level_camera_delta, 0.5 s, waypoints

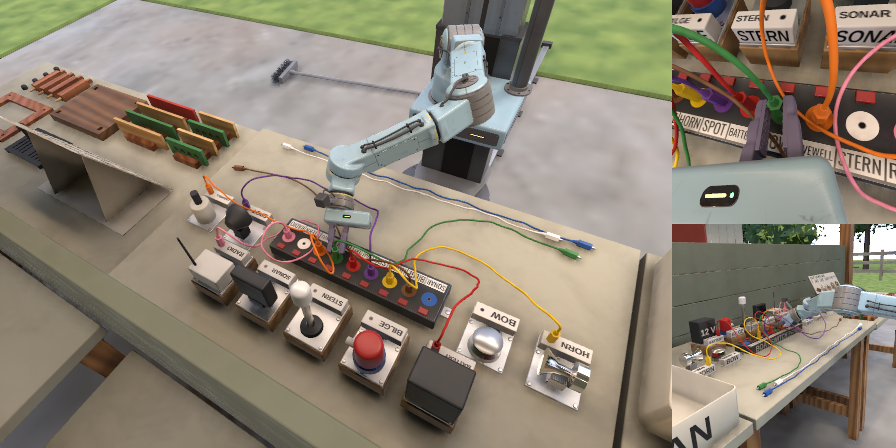R -70 703 508, -19 46 -87, -98 -1 21, 15. Camera 768, -7 77 63, 100 9 0

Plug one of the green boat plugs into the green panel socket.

R500511500501500500485
